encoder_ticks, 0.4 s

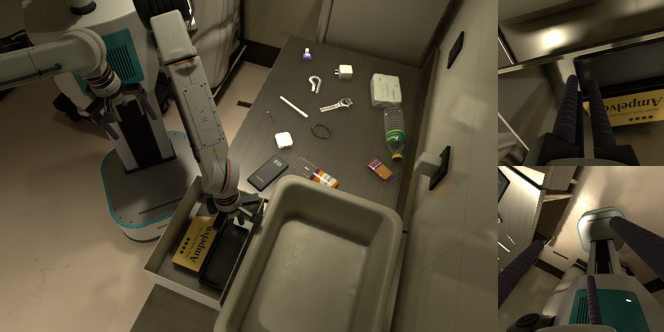R joints 123 32 89 131 95 89 -144, 331 22 242, 0 17 -98, 57 -81 -14, 116. L joints 137 -11 -1 95 17 -44 60, 654 196 56, 8 9 -99, 71 -70 0, 20. Torso joints 661. Camera 1053 69 1001, -50 21 -84, 39 92 0
3451,2414,3066,3537,3128,3065,413,116,3611,1921,2039,3127,2238,1549,2733,20,661

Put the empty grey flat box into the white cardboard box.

3451,2414,3065,3537,3128,3065,413,116,3725,1938,2064,3151,2276,1422,2766,38,661
